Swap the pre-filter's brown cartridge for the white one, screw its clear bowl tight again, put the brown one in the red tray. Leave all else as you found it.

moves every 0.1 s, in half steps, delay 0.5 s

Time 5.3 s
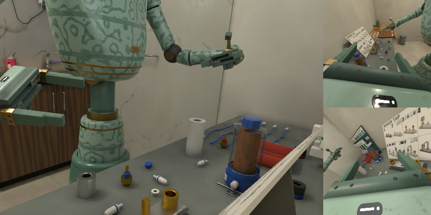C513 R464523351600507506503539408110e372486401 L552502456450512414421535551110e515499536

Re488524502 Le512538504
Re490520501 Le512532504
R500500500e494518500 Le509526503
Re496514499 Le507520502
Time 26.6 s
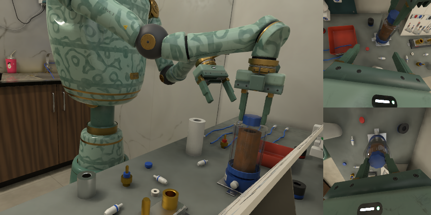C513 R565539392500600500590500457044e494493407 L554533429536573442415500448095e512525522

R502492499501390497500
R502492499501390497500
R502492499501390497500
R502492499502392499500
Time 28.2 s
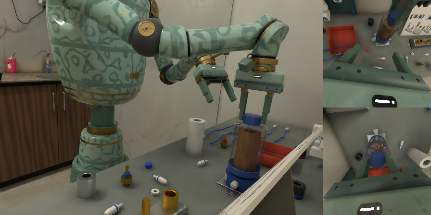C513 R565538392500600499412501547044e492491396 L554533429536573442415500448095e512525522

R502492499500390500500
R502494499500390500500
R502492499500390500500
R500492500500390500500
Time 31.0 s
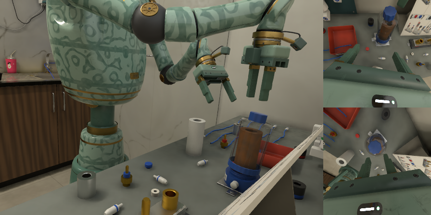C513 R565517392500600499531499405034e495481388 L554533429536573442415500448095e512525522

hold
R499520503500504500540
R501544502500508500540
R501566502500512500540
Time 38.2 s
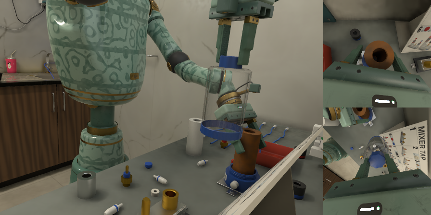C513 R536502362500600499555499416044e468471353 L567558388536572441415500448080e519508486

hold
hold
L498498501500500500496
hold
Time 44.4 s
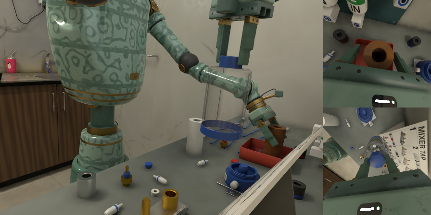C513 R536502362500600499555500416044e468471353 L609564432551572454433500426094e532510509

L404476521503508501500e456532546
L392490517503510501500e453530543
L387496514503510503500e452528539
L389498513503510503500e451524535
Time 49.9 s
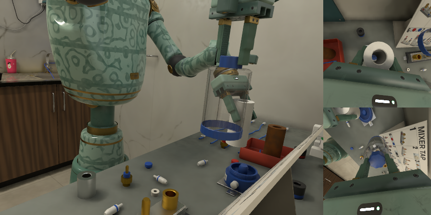C513 R536502362500600499555499416044e468471353 L563539394533578446415499447057e521510491

hold
hold
hold
hold
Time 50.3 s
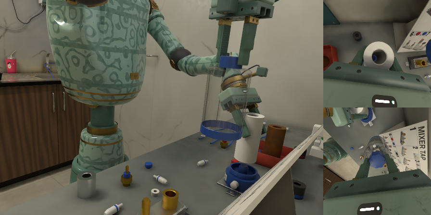C513 R536502362500600499555499416044e468471353 L567547388533577445415500448057e522505485

L500500500
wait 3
L499514503
L499530503
L499536503
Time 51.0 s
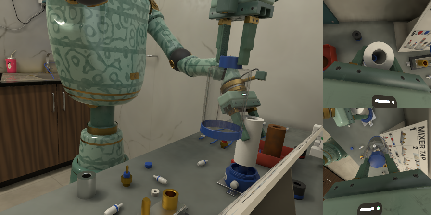C513 R536502362500600499555500416044e468471353 L567549388533577445415500448057e521505485

L500532500e505494496
L501526502e508492498
L501518504e503496497
Le499500498
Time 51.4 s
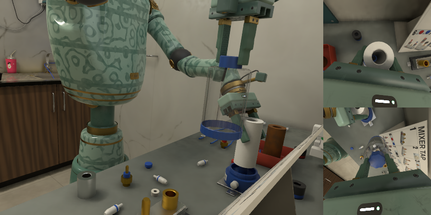C513 R536502362500600499555499416044e468471353 L567552388533577445415499448057e521505485

L498504501
L498504501
hold
L500500500
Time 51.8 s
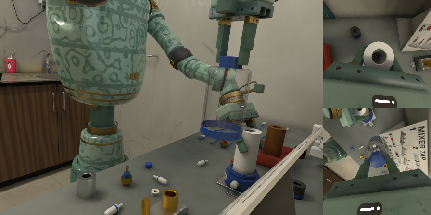C513 R536502362500600499555499416044e468471353 L567558388533577445415500448057e522504484

hold
hold
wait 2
L500498500
hold
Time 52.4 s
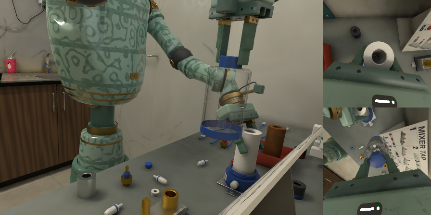C513 R536502362500600499555499416044e468471353 L567558388533577445415500448057e522504484

hold
L498498501500500500538
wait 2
L501500502
hold
R510498511 L494492508
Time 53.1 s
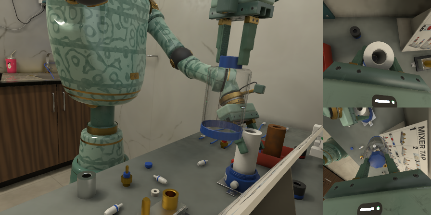C513 R536502362500600499555500416044e468471353 L567558388533577445415500448058e522504484

R526498529500502500500 L487478519
R546498550 L481460532
R563498570500504500500 L476446544
R574498579 L472436556
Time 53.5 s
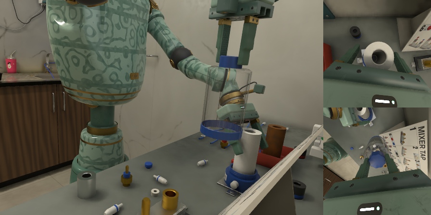C513 R536502362500600499555499416044e468471353 L567558388533577445415500448095e522504484

R577498582499504498500 L471436566
R572500579499504498500 L472444576499500498500
R565502571499504498500 L476456586497500497500
R549514553 L479466591495500497500e490532583
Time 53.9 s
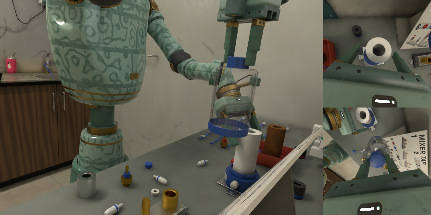C513 R543502369500600500554500416044e474470357 L564552392533577445415500448095e522508490

R533534536499502498500 L481472590495500497500e488528584
R516558518499504498500 L484478579497500497500e489518575
R504578505500504500500 L486482566497500497500e492510564
R498584501500504500500 L491488543e495506542
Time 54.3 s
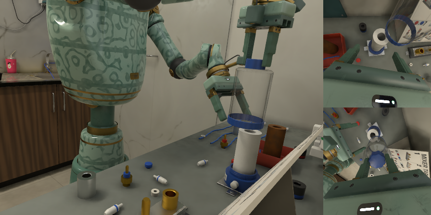C513 R561502387499600500551500414044e492467376 L558538409534576444415500448095e522517508

R497582499 L495496518
R497572499
R497564499500502500500
R498552501
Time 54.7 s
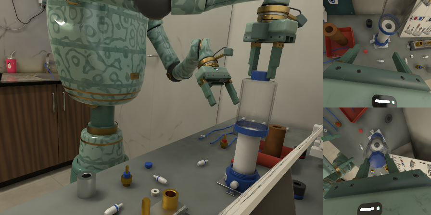C513 R565511392500600499549500413044e495470382 L555534425536573442415500448095e520521521

R498542501
R500530500
R498522501
R498512501
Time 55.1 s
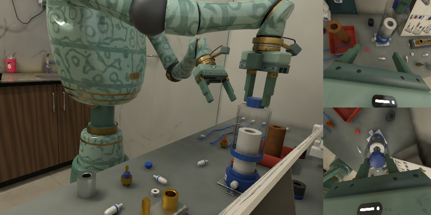C513 R565528392500600500548500412044e494479385 L554533429536573442415500448095e520521526

R498504501
hold
hold
hold
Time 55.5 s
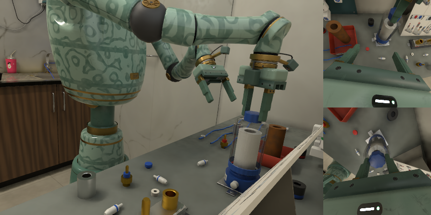C513 R565536392500600500547500412044e493483387 L554533429536573442415500448095e520521526

R500502500500508500500
R500502500500546500500
R500502500499588498500
R500502500499610498500
R500502500499616498500
R500502500498616501500
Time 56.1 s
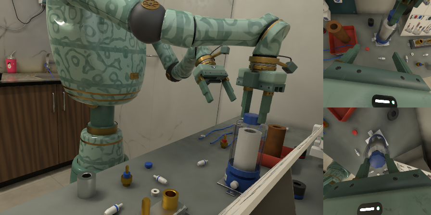C513 R565537392500600500547500412044e493483387 L554533429536573442415500448095e520521526

R500502500498616501500
R500502500498616501500
R500502500498616501500
R500502500498618501500
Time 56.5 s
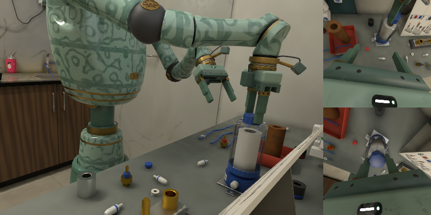C513 R565537392500600500496500400044e493484387 L554533429536573442415500448095e520521526

R500502500496616501500
R500502500499616503500
R498502501499616503500
R498502501499616503500
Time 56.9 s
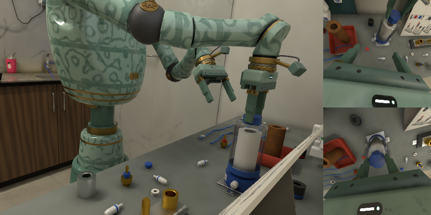C513 R565538392500600501417501444044e492484387 L554533429536573442415500448095e520521526

R501502502499616503500
R501502502501616502500
R501502502500616500500e501496497
R501502502500618500500
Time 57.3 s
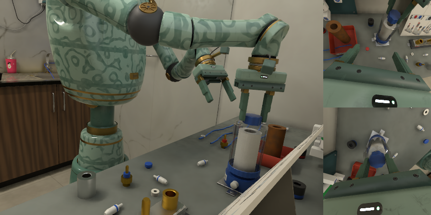C513 R565538392501600500401501514044e492485387 L554533429536573442415500448095e520521526

R501502502500618500500
R501502502500616500500
R501502502500616500500
R501502502498614501500
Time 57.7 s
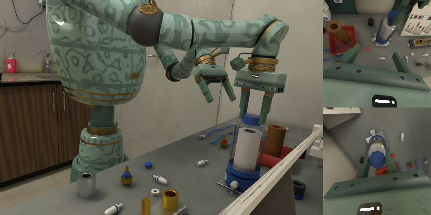C513 R564538392500600500452500588044e492485387 L554533429536573442415500448095e520521526

R503502501498616501500
R503502501498616501500
R503502501498616501500
R503502501498616501500
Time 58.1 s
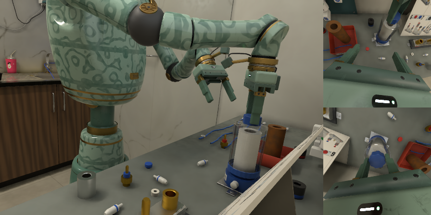C513 R564538392500600500534500594044e492485387 L554533429536573442415500448095e520521526

R502504499498608501517
R502502499499570503500
R500502500499528503500
hold
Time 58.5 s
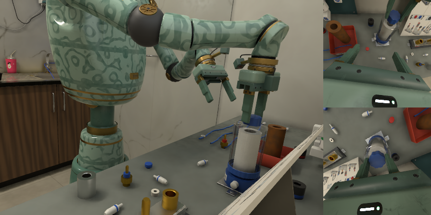C513 R565538392500600501593499538044e492486387 L554533429536573442415500448095e520521526

R498498501499492498500
R499498498500452500500
R499498498500412500500
R500498500500390500500
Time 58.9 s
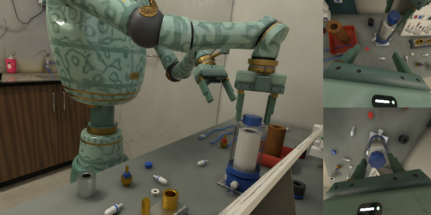C513 R565539392500600500597500477061e493486388 L554533429536573442415500448095e520521526

R498498501502386499500
R498496501502384499500e500494494
R498498501500386500500
R500498500500384500500
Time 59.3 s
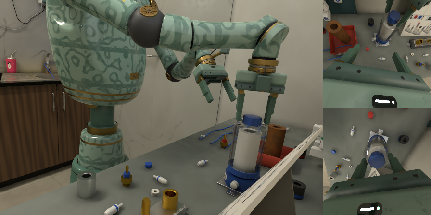C513 R565539392500600500600500499061e493486388 L554533429536573442415500448095e520521526

R500500500500386500500
R500498500502386499500
R497500499500386500500
R497498499500384500500
